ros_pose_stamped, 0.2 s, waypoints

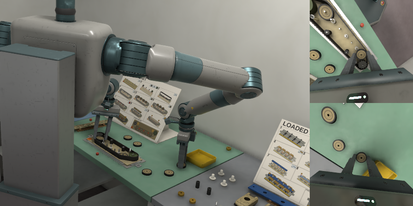R 452 -366 817, 0 0 -100, 100 2 0, 42. L 489 54 841, -8 13 -99, -51 85 15, 43. Base. Camera -1062 -639 1658, 90 25 -35, 30 -95 8
right_pose: {position: {x: 0.4517, y: -0.3656, z: 0.8169}, orientation: {x: -0.700, y: -0.714, z: 0.000, w: 0.001}}
right_gripper: {position: 0.0424}
left_pose: {position: {x: 0.4890, y: 0.0545, z: 0.8407}, orientation: {x: 0.268, y: -0.961, z: -0.071, w: 0.020}}
left_gripper: {position: 0.0425}
base: {forward: 0.0000, left: 0.0000, turn_left: 0.000}

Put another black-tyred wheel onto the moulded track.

right_pose: {position: {x: 0.4517, y: -0.3661, z: 0.8167}, orientation: {x: -0.700, y: -0.714, z: -0.002, w: 0.003}}
right_gripper: {position: 0.0323}
left_pose: {position: {x: 0.4890, y: 0.0545, z: 0.8403}, orientation: {x: 0.268, y: -0.961, z: -0.071, w: 0.019}}
left_gripper: {position: 0.0324}
base: {forward: 0.0001, left: 0.0002, turn_left: 0.001}
